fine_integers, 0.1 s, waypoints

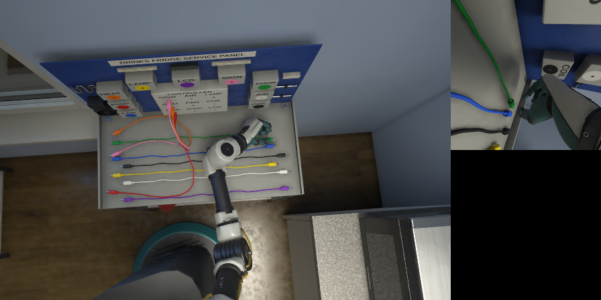R 447 -514 40, -34 -71 -62, 90 -44 0, 10, tips 15 29 124, 15 65 126, 6 43 74, -10 41 66, -21 39 59. Base. Camera 236 -290 1270, 17 -6 -98, -32 -95 0
44750,-51357,4007,20929,13134,-10199,985,1533,2937,12424,1524,6496,12552,624,4348,7385,-978,4072,6623,-2137,3919,5918,0,0,0

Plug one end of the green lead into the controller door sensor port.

44745,-51369,3947,20848,13234,-10197,934,1562,2938,12432,1512,6466,12544,622,4268,7317,-985,4068,6487,-2110,3927,5883,-26,34,6
